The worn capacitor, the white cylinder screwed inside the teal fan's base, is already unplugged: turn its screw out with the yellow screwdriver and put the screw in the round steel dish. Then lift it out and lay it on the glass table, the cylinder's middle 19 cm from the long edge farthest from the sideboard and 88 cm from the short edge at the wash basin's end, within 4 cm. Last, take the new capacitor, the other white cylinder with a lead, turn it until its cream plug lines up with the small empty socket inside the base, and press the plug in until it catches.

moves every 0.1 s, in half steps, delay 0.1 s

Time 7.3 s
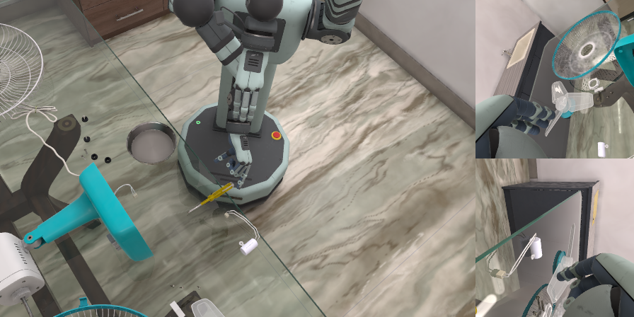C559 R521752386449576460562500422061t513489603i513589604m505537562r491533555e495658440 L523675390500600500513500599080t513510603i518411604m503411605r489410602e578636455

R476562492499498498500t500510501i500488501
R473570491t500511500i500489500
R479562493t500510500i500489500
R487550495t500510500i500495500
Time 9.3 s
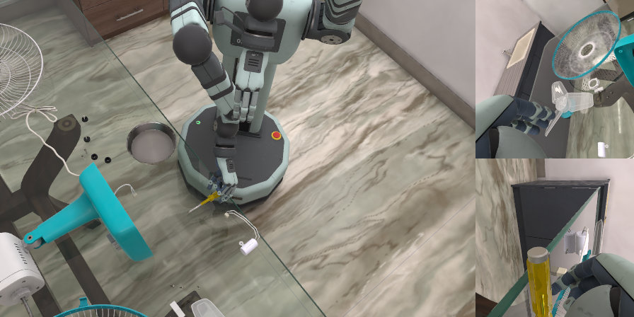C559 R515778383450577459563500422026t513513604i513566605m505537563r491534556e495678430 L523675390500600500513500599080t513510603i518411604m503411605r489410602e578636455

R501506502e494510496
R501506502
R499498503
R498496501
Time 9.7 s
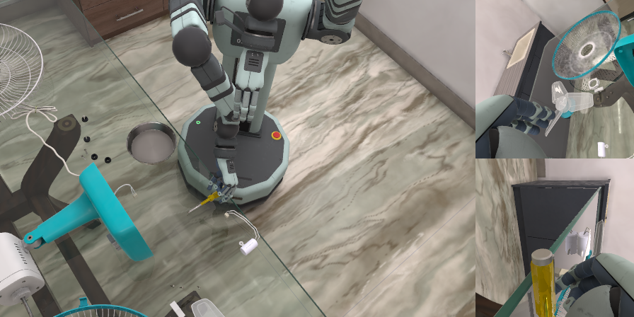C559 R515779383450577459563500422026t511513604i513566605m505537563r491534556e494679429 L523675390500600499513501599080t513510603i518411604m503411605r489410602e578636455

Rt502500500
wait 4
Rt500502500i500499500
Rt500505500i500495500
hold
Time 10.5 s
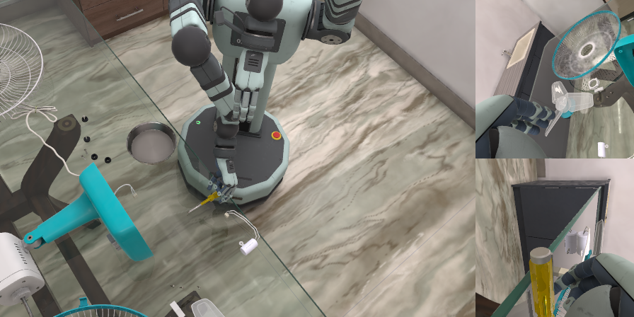C559 R515779383450577460563500422026t513513604i513566605m505537563r491534556e494679429 L523675390500600500513500599080t513510603i518411604m503411605r489410602e578636455

Rt500504500i500495500
Rt500504500i500496500
Rt500504500i499496500
Rt500504500i499496500
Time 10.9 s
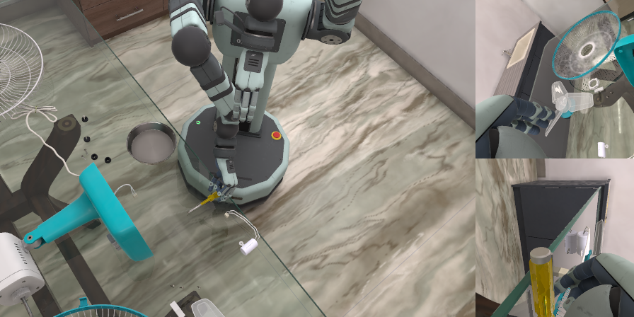C559 R515779383450577460563500422018t512518604i513560605m505537563r491534556e494679429 L523675390500600500513500599080t513510603i518411604m503411605r489410602e578636455

Rt500504500i500495500
Rt500504500i500495500
Rt500504500i500495500
Rt500504500i500495500
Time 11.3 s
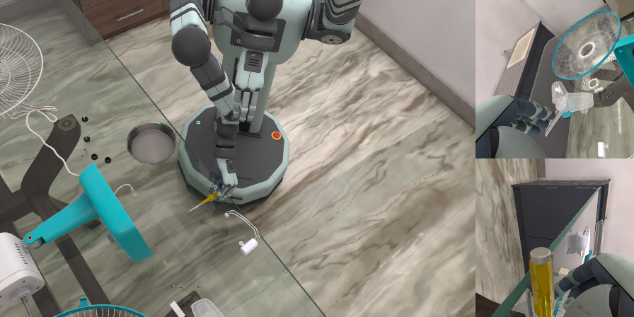C559 R515779383450577460563500422011t512523604i513555605m505537563r491534556e494679429 L523675390500600500513500599080t513510603i518411604m503411605r489410602e578636455

Rt501500500i500498500
Rt501508498i501491497m500500499r500500499
Rt502516495i503484494m500500497r500500497
Rt502523492i504479491
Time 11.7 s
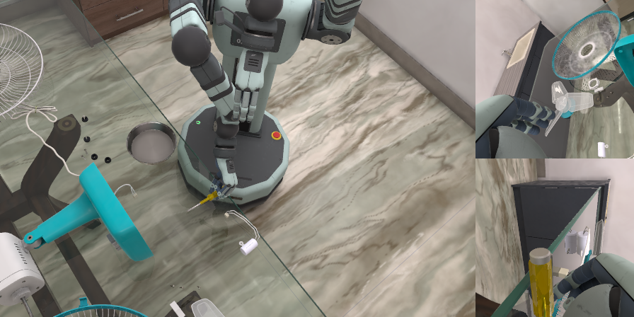C559 R515779383450577460563500422008t512524605i513552606m505537562r491534556e494679429 L523675390500600500513500599080t513510603i518411604m503411605r489410602e578636455

Rt502518493i503484493m500500497
R501496502t501511497i501491497m500500497r500500498
R502484504t500503499i500499500m500500498r500500498
R502470504t500505498i500496499m500500498r500500498
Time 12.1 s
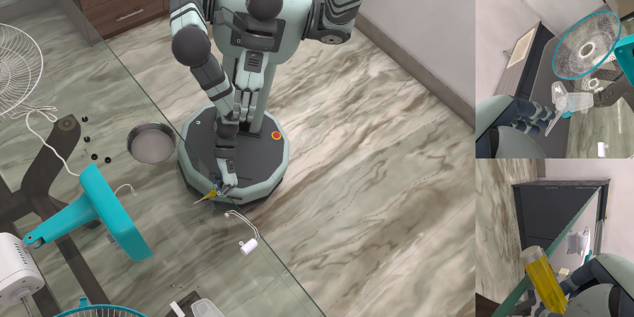C559 R515779383450577460563500422000t513533602i515542602m505537558r491534553e494679429 L523675390500600500513500599080t513510603i518411604m503411605r489410602e578636455

R501460502t501508497i501493497m500500498r500500498
R501458502m500500498r500500498
R499462503i501492497m500500498r500501498
R499468503m500500498r500501498
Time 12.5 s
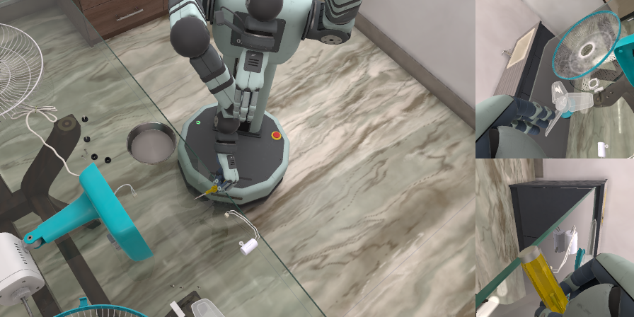C559 R515772383450577459563500422000t513533602i514543602m505537556r491534550e493672432 L523675390500600500513500599080t513510603i518411604m503411605r489410602e578636455

R501480502t501508497m500500498r500501498
Rt501509497
Rt500504500i500498500m500501498r500501499
Rr500501499
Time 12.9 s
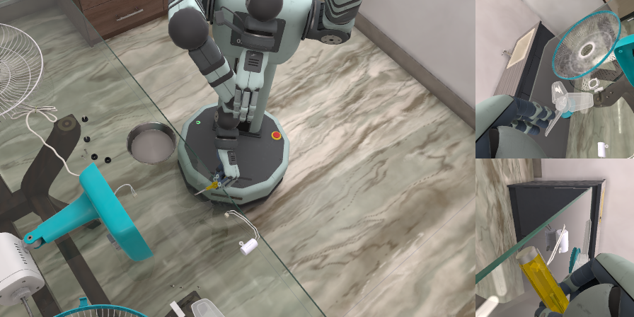C559 R515768384450577460563500422000t513533602i514542603m505537554r491535548e492669433 L523675390500600500513500599080t513510603i518411604m503411605r489410602e578636455

R498498501t501505499i501495499
R487496502500502491500t501506498i501493497
R474494502500502482500t501508497i502491496
R458492501498500474500
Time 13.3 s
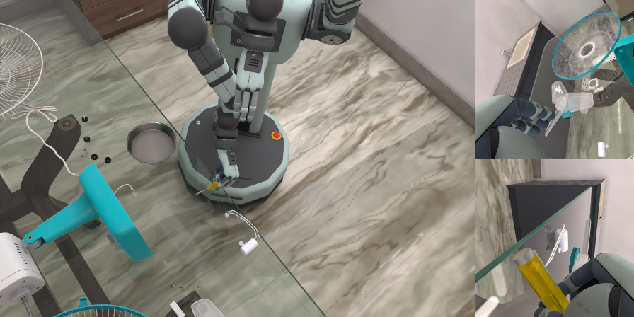C559 R514768383452578460563498422000t513533603i514543604m505538552r491536547e491669433 L523675390500600500513500599080t513510603i518411604m503411605r489410602e578636455

R448490499498498470500
R444488499500500464500t501510497i501491497
R440488501499500462500t501511496i501490496
R443488502499500462500t501512496i501488495
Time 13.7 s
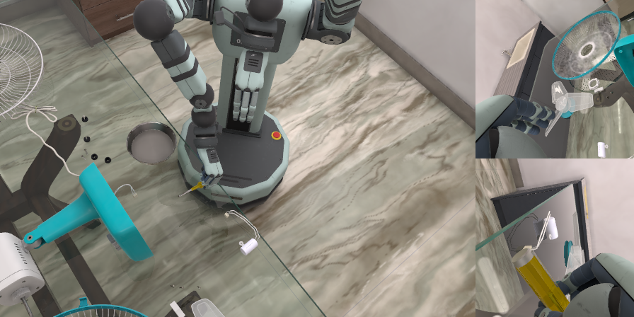C559 R504766383470587460560485422000t513534603i515542604m505538552r491536547e470667437 L523675390500600500513500599080t513510603i518411604m503411605r489410602e578636455

R445488501498500461500t502513495i501487494
R444488499498500461500i501487493
R444490499497500463500t503515494i500486493
R448492499496498466500t503516493i501485492e424544545
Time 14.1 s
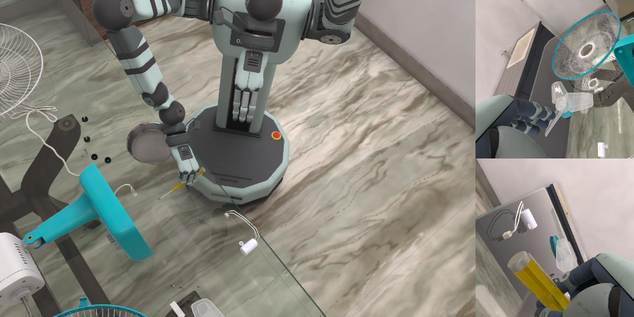C559 R493765383495591460553468421000t513534603i517541604m505538552r491536547e446671446 L523675390500600500513500599080t513510603i518411604m503411605r489410602e578636455

R453494499496498469500
R461498497493500477500
R468502494489502483500
R471508492488502486500
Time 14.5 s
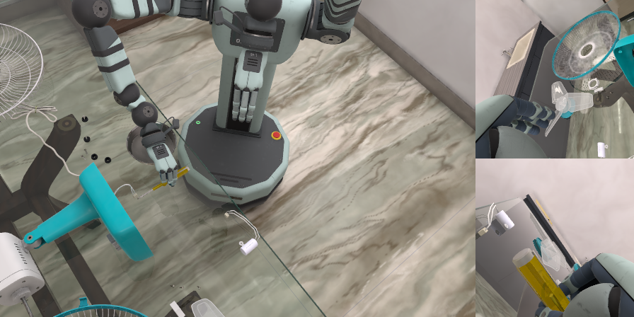C559 R483763382516589456545454423000t513534603i514542603m505538552r491536547e433680454 L523675390500600500513500599080t513510603i518411604m503411605r489410602e579636455

R471510490487502487500
R469510491485502487500
R469510491484502490500
R473508491486502489500
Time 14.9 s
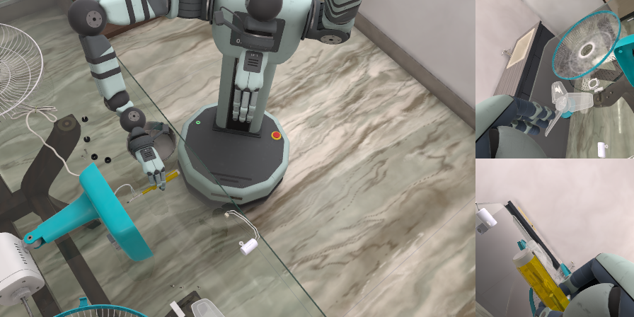C559 R477765380524582448538443427000t513534603i514541603m505538552r491536547e429689456 L523675390500600500513500599080t513510603i518411604m503411605r489410602e579636455

R479506493487502491500
R487504497
hold
hold
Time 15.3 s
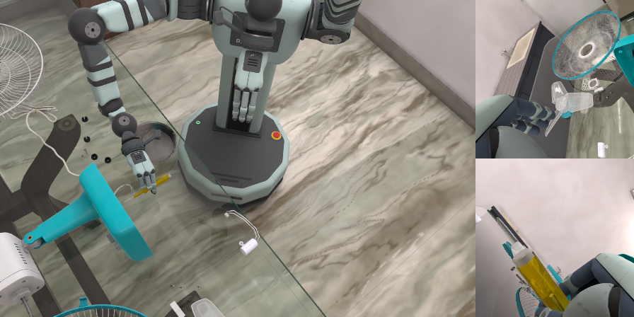C559 R472767378527576441534435432000t513534603i514541603m505538552r491536547e427696457 L523675390500600500513500599080t513510603i518411604m503411605r489410602e579636455

hold
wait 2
R504496500
hold
hold
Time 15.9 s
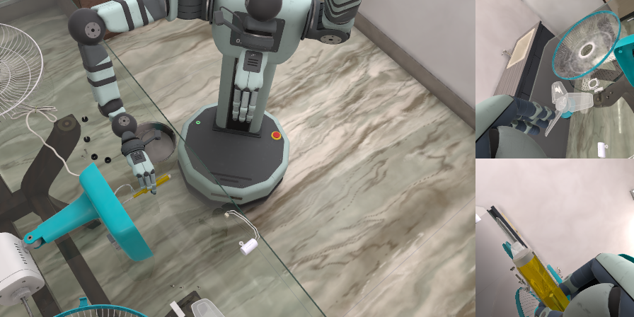C559 R472767377527576441534435432000t513534603i514541603m505538552r491536547e427696457 L523675390500600500513500599080t513510603i518411604m503411605r489410602e579636455

hold
R498500501501498497500
R493500499504496494500
R491500500504494491500
R491500500504494494500t504516493
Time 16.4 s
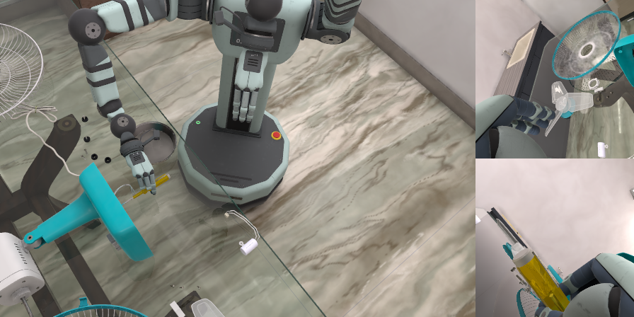C559 R471767377530576442533435432000t513534603i514541603m505538552r491536547e427696457 L523675390500600500513500599080t513510603i518411604m503411605r489410602e579636455

R496500500
hold
hold
R503496501
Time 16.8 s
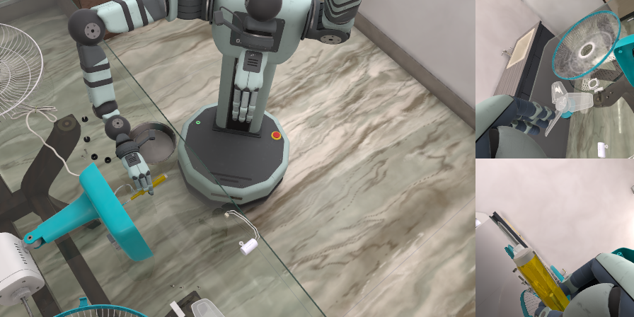C559 R470767377534576444533435432000t513534603i514542603m505538552r491536547e427697457 L523675390500600500513500599080t513510603i518411604m503411605r489410602e579636455

R502496499
hold
R502498499
hold
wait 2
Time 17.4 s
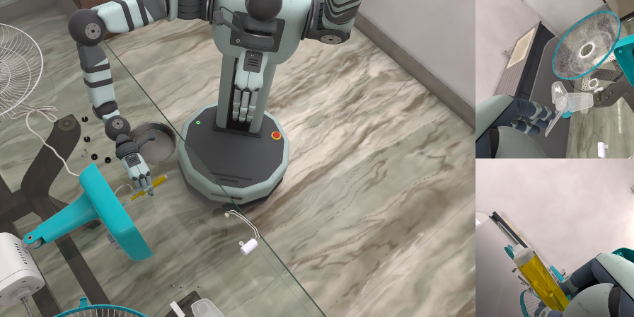C559 R470767376534576444533435432000t513534603i514542603m505538552r491536547e427697457 L523675390500600500513500599080t513510603i518411604m503411605r489410602e579636455

hold
R500496500
R499496498
hold
R502498499
R501498497
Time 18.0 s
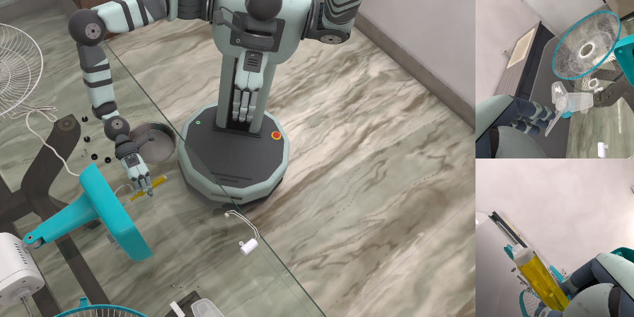C559 R470767376534576444533435432000t513534603i514542603m505538552r491536547e427696457 L523675390500600500513500599080t513510603i518411604m503411605r489410602e579636455

hold
R502498499
R502500499
hold
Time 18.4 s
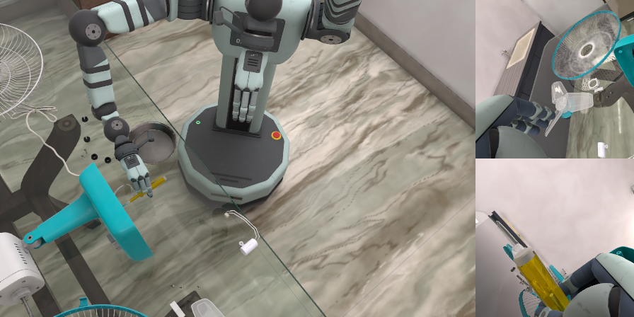C559 R470767375534576444533435432000t513534603i514542603m505538552r491536547e428697456 L523675390500600500513500599080t513510603i518411604m503411605r489410602e579636455

R500498500
R499498498
hold
R502498499
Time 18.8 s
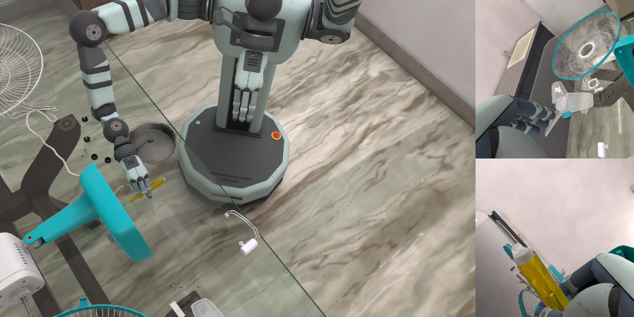C559 R469767375534576444533435432000t513534603i514542603m505538552r491536547e428697456 L523675390500600500513500599080t513510603i518411604m503411605r489410602e579636455

R501498497
hold
R502498504t504517493i504483491
hold
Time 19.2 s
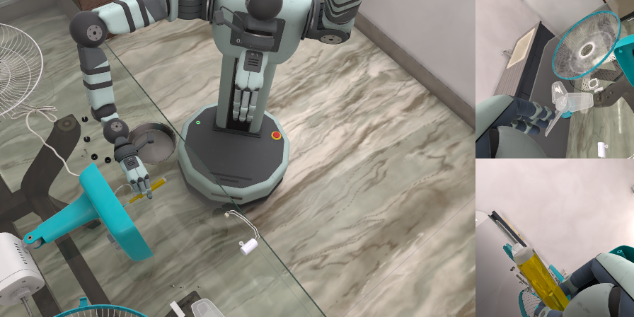C559 R469767374533576444533435432000t514534603i514541603m505538552r491536547e428697456 L523675390500600499513500599080t513510603i518411604m503411605r489410602e579636455

hold
hold
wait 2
R500498500t504519492i504482490
R497498499
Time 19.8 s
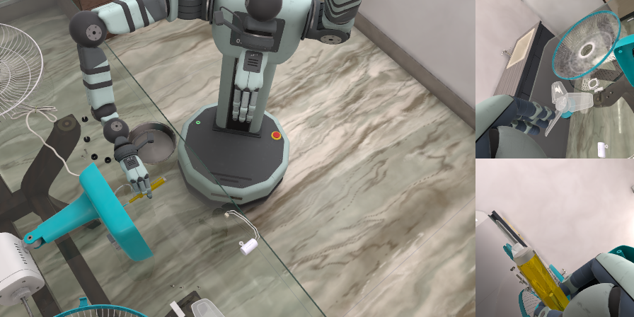C559 R469767374534576444533435432000t514534603i514541603m505538552r491536547e428697456 L523675390500600500513500599080t513510603i518411604m503411605r489410602e579636455

R496498500
R496498500t503522490i504480488
R496500500506498504500t503524487i505477485
R496500497517496512500
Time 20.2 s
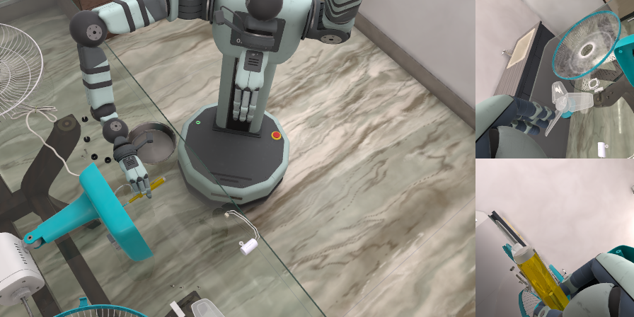C559 R469767374534576444534435432000t514534603i515541603m505538552r491536547e428697456 L523675390500600499513501599080t513510603i518411604m503411605r489410602e579636455

R496498497526496521500
R496498497530496525500
R496500500533494526500t503524488i505478486
R496500500534494528500
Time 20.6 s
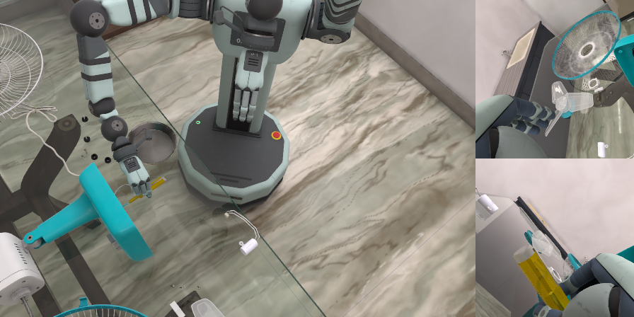C559 R468768375524589461544454423000t515534603i515541603m505538551r491536547e431687455 L523675390500600499513501599080t513510603i518411604m503411605r489410602e578636455

R496498500534494528500
R495498498531496527500
R495500498531496527500
R496500500533494526500
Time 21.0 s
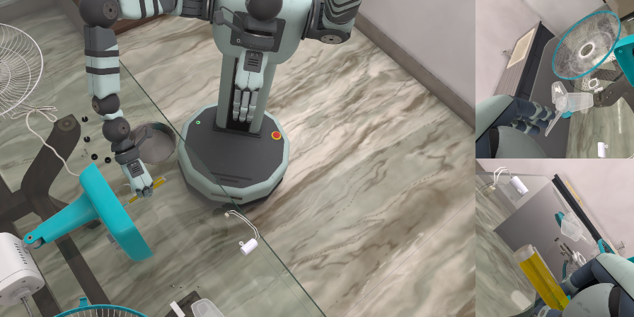C559 R468769376507598483554482418000t515534603i515541603m505538551r491536547e439675450 L523675390500600500513500599080t513510603i518411604m503411605r489410602e578636455

R496498500534494528500
R496498497534496528500
R496498497533496526500
R496500500533496526500
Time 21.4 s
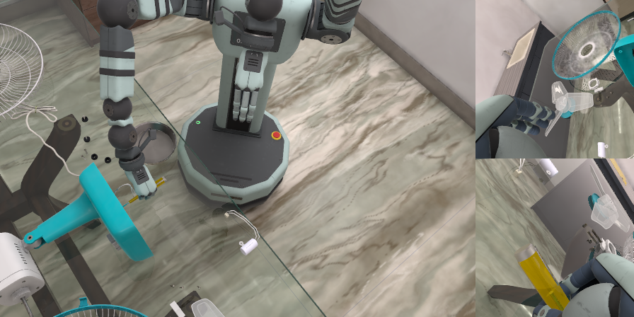C559 R467769377488599507558512420000t515534603i515541603m505539551r491536547e452669444 L523675390500600499513500599080t513510603i518411604m503411605r489410602e578636455

R494500501531496527500
R496500500531496527500
R495498498533496526500t501525488
R495498498533496526500
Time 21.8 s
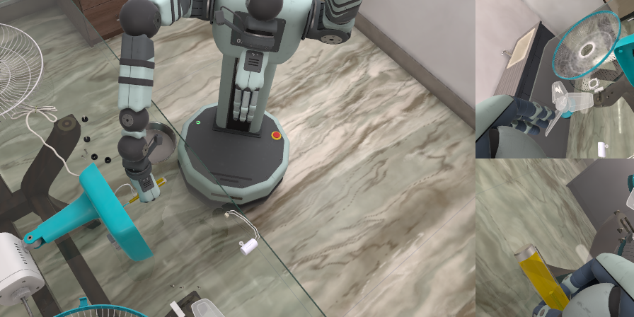C559 R466768377470591528556540428000t515534603i515541603m505539551r491536547e465669437 L523675390500600499513501599080t513510603i518411604m503411605r489410602e578636455

R496500500531496527500
R494500501531496527500
R494500501533496526500t501525487
R494498501533496526500i505477486
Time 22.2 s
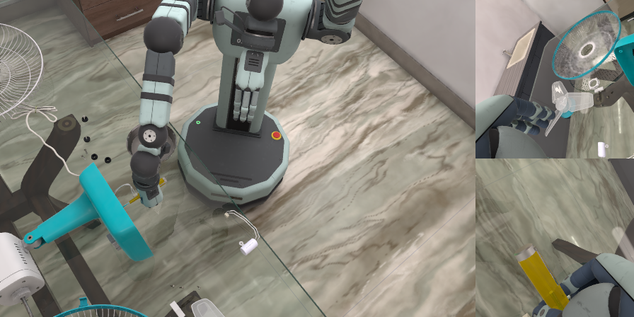C559 R465768378453576546549565442000t515534603i515541603m505539551r491536547e478675431 L523675390500600499513501599080t513510603i518411604m503411605r489410602e578636455

R494498501533496526500
R493498499530496525500
R494500501530496525500i505477485
R494500501530496525500
